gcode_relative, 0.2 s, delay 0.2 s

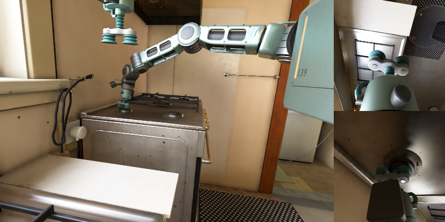R 748 -457 134, 27 -9 -96, -92 28 -28, 40. L 525 44 364, 4 -6 -100, -99 11 -5, 40. Camera 364 379 304, 17 -97 -20, -98 -18 5

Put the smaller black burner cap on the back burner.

T1 G91 G1 X-3.7 Y2.0 Z20.9 A-0.3 B-0.6 C0.0 S40.0
